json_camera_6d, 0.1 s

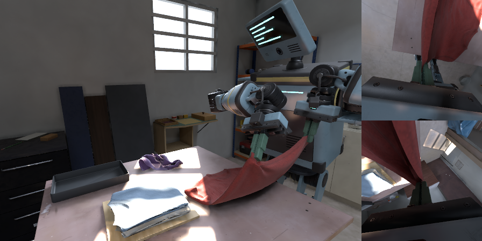R 199 93 491, -41 79 -45, 59 -15 -80, 3. L 437 60 638, -7 96 28, -54 -28 79, 4. Base. Camera 1330, -2 -98 -22
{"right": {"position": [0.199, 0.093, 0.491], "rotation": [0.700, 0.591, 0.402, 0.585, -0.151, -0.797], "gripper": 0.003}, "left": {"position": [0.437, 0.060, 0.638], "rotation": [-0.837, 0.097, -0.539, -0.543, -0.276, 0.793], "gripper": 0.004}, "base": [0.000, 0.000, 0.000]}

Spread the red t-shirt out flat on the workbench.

{"right": {"position": [0.196, 0.058, 0.485], "rotation": [0.691, 0.598, 0.405, 0.600, -0.162, -0.784], "gripper": 0.005}, "left": {"position": [0.433, 0.027, 0.631], "rotation": [-0.838, 0.079, -0.540, -0.543, -0.234, 0.807], "gripper": 0.001}, "base": [0.000, 0.000, 0.000]}
